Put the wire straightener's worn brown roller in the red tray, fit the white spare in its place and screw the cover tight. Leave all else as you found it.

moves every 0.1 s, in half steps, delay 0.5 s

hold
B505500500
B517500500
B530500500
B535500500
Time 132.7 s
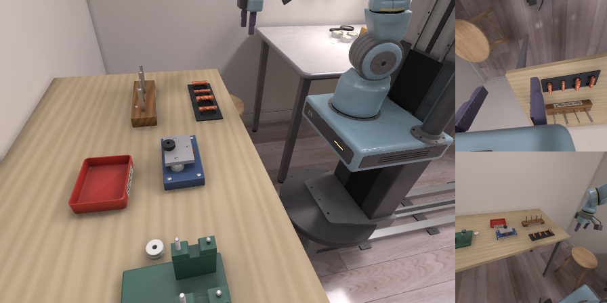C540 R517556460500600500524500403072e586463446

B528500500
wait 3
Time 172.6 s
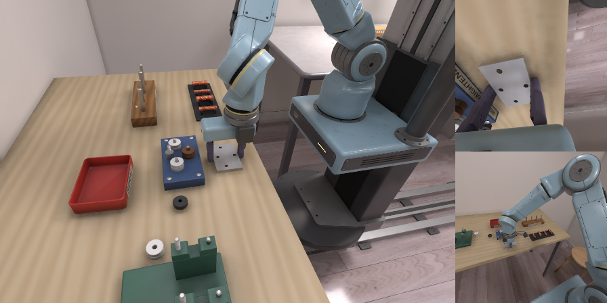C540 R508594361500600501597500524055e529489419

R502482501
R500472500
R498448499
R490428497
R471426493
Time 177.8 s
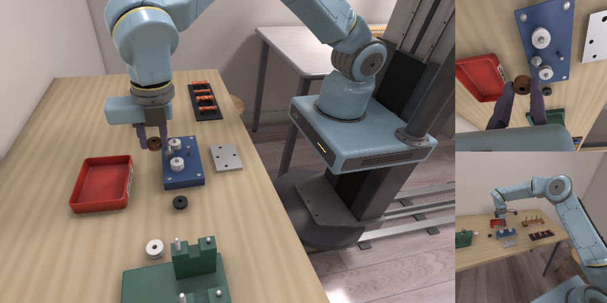C540 R468577347500600500597500523025e517505409

R467526484493502510500
R480522492
R490516497
R498508499
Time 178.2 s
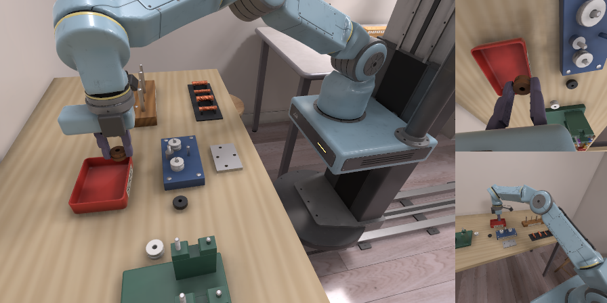C540 R455577340500600500597500523025e513520397

R500502500
hold
hold
R500508500
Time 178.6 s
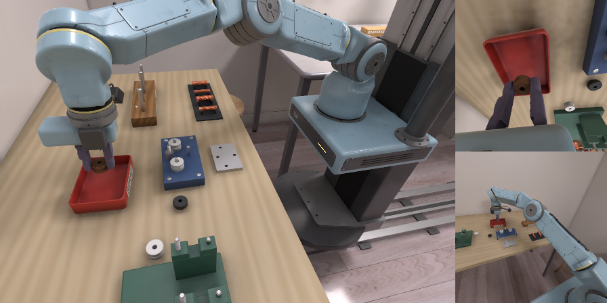C540 R448582337495600497597505523025e511529392

R500518500
R499528502501498498500
R499534502
R500532500503500499500
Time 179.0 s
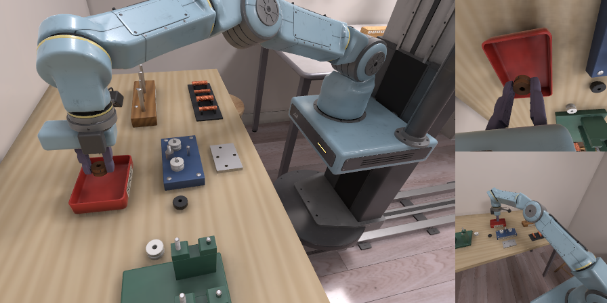C540 R447583337495600497597505523025e511530392

R501526498
R501516498501500498500
R499510502
hold
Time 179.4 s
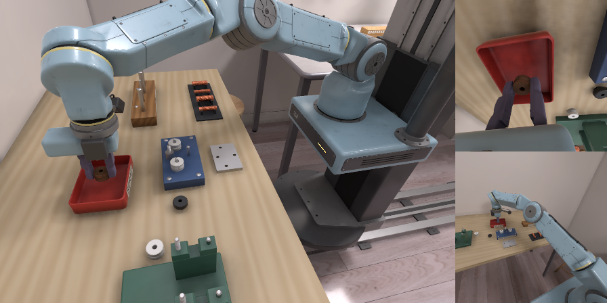C540 R447588337496600497597505523025e511531393

hold
R500504500500500500510
R502504501501500498509
R504498501
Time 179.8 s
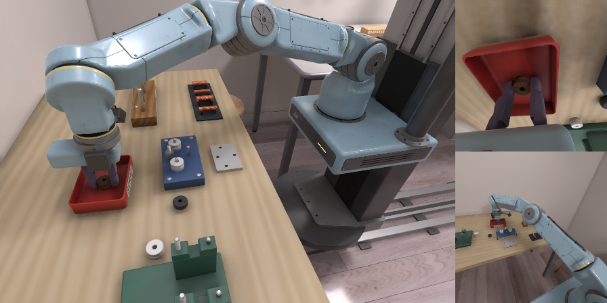C540 R447592337497600498597503523025e510534392

R504488501
R504470501498500499500
R503456497496500501500
R516438482494500500500
R534436465492500498500
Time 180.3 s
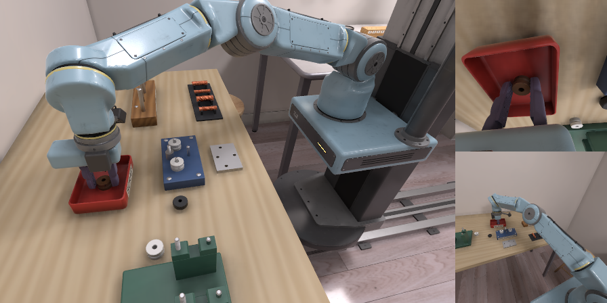C540 R448593337498600498597503523034e510535392

R553458445493500496500
R567486433496500492500e520490475
R574500425495500494500e519492472
R573500426494500498500e522488476
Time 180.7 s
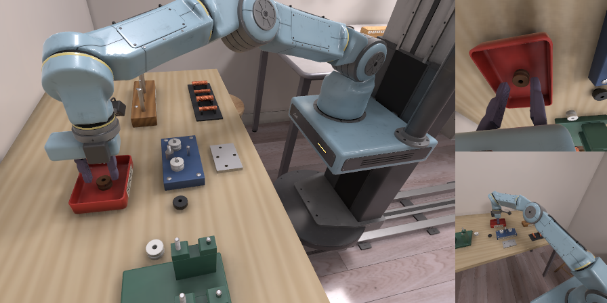C540 R448587337497600497597503523034e511531393

R571500428492500498500e525490474
R565506432492500498500e520494475
R550518448492500498500
R534530466492500498500
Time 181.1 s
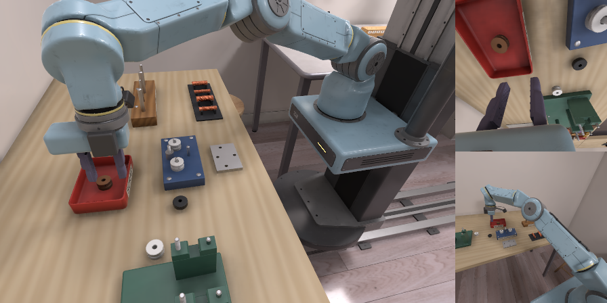C540 R459578326501600492597501523034e515526389

R516532484
R504522493498500499500
R501512498
hold
